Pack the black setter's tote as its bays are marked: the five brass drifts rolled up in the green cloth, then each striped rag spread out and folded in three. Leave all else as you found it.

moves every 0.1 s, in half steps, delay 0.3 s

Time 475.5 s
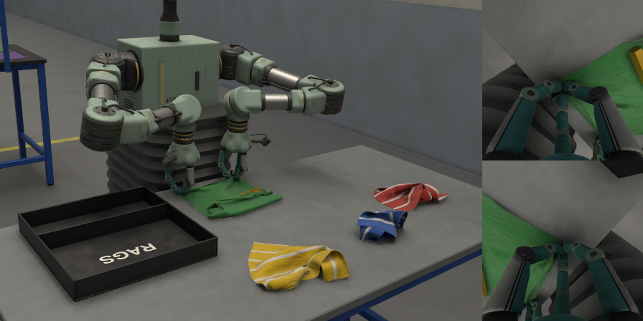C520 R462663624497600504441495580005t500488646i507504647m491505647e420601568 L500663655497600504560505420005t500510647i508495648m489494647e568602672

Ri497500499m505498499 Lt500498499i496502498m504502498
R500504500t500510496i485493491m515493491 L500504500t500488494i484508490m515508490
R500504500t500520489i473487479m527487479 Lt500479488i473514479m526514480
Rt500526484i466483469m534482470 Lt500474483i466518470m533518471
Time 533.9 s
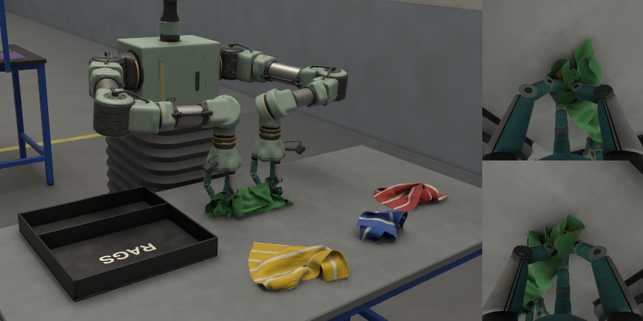C520 R492657596500600500441500581000t500488645i508502643m498502644e428592568 L523657619500600500559500419002t500513644i510501642m499496642e569592672

hold
R498496503
hold
hold
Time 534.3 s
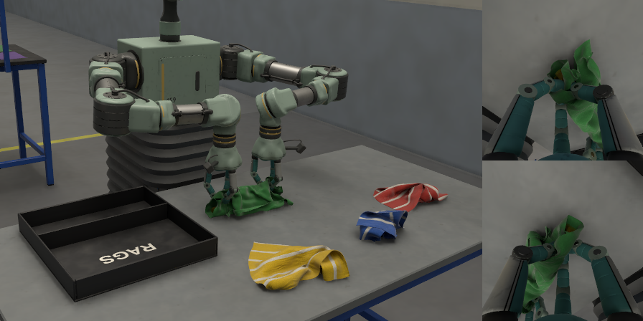C520 R492656596500600500441500581000t500488645i508502643m498502644e427592568 L523656619500600500559500419002t500512644i510501643m499496642e569591672

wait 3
R499494502
R499492502 L498492503
R499490502 L498490503
R499488502 L499488502
R499488502 L499488502
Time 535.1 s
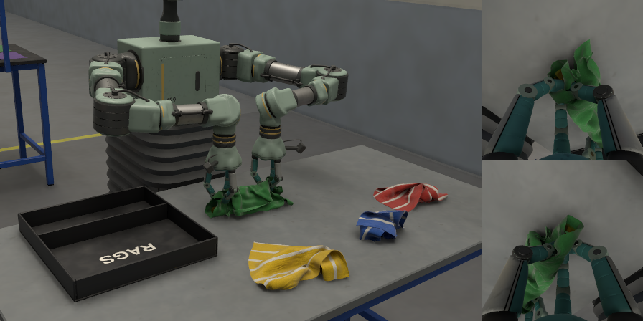C520 R492656596500600500441500581000t500488645i508502643m498502644e427592568 L523656619500600500559500419002t500512644i510501643m499496642e569591672

R498486503 L499486502
R498486503 L499486502
R498486503 L498486503
R499486502 L498486503
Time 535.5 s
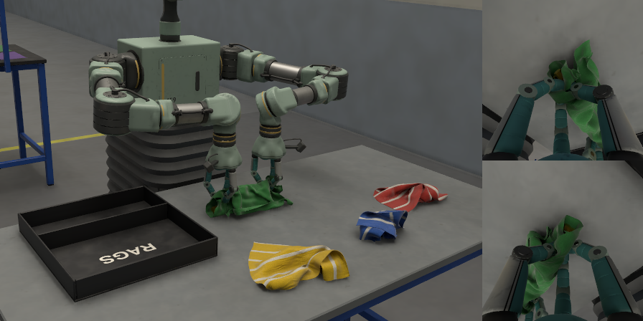C520 R492655596500600500441500581000t500488645i508502643m498502644e428591568 L523655619500600500559500419002t500512644i510501643m500496642e569591672

R499482502 L498486503
hold
R499486502 L499486502
hold
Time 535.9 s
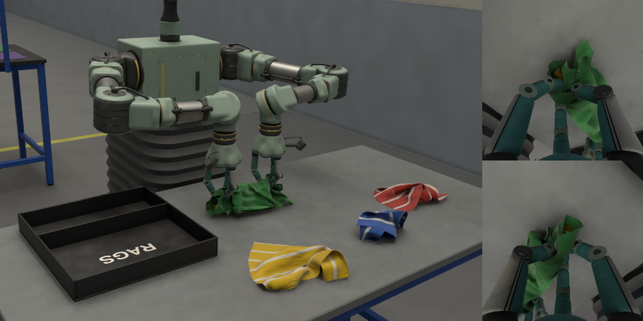C520 R492654596500600500441500581000t500488645i508502643m498502644e428591568 L523654619500600500559500419002t500512644i511502643m500496642e569590672

hold
hold
hold
hold
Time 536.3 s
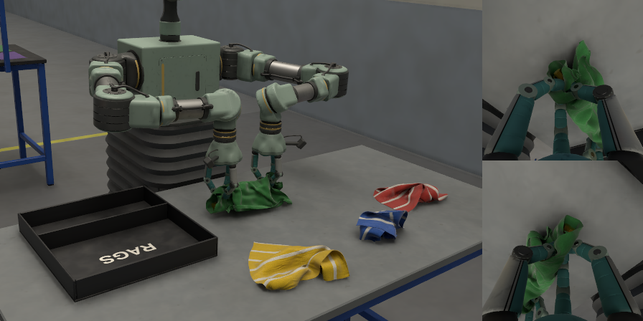C520 R492652596500600500441500581000t500488645i508502643m498502644e428590568 L523653619500600500559500419002t500512644i511502643m500495642e569589672

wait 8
Lt500480488
hold
hold
R498492503 L498492503
R498490503 L498490503
R498486503 L498486503
R497482501 L499482502
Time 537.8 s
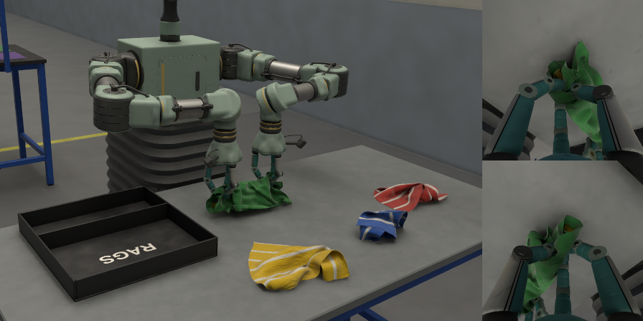C520 R492652596500600500441500581000t500488645i508502643m498502644e428590568 L523652619500600500559500419002t500512644i511502643m501495642e569589672

R497478501 L499478502
R499476502 L499476502
R499472502 L499474502
R499472502 L498472503
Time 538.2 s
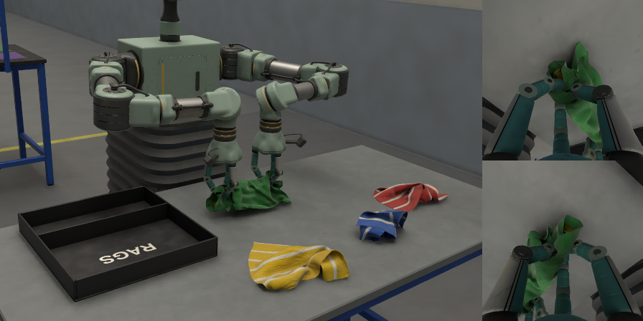C520 R492651596500600500441500581000t500488645i508502643m498502644e428589568 L523651619500600500559500419002t500512644i511502643m501495642e569588672

R498470503 L498472503
R498472503 L498472503
R498470503 L498470503
R498470503 L498470503
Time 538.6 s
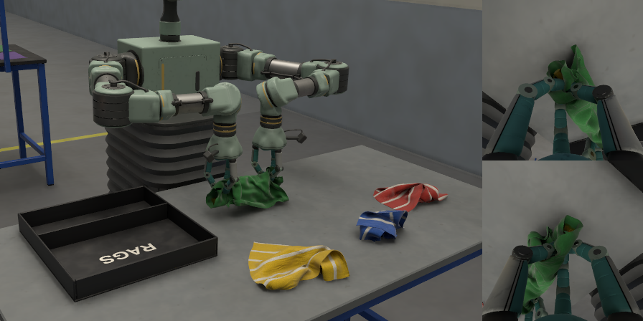C520 R492648596500600500441500581000t500488645i508502643m498502644e427587568 L523648619500600500559500419002t500512644i511502643m501495642e569586672

R497470505 L497472505
R496472507 L496472507
R493472507 L495472508
R492474509 L493472510
